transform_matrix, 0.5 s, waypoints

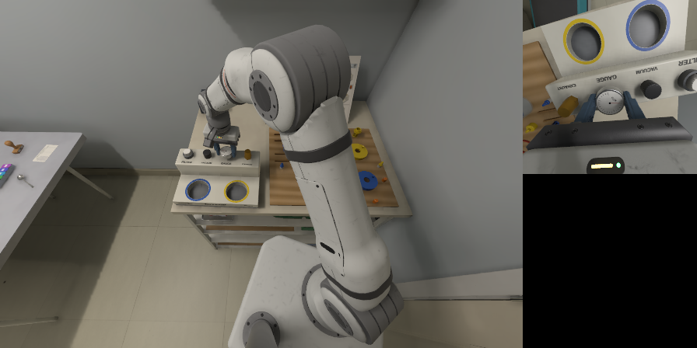R 381 458 138, -1 0 -100, -18 98 0, 49. Base. Head 20 57. Camera -11 174 717, 51 19 -84, 35 -94 0
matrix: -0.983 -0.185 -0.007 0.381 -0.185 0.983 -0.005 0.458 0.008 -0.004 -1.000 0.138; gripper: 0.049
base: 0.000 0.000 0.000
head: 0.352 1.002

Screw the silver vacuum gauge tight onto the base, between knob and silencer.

matrix: -0.621 0.784 -0.007 0.381 0.784 0.621 -0.008 0.458 -0.002 -0.010 -1.000 0.138; gripper: 0.043
